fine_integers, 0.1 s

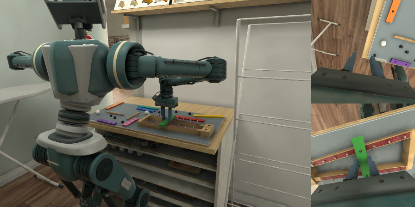R 339 -229 59, 0 0 -100, 1 100 0, 27. L 319 361 160, 1 0 -100, 0 -100 0, 40. Base. Camera -611 -674 460, 84 45 -29, 47 -88 -2
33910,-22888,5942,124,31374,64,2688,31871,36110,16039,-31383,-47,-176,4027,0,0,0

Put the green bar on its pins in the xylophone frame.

33911,-22889,5843,118,31382,88,4188,31870,36081,16056,-31387,-45,-163,4027,-26,-25,-1
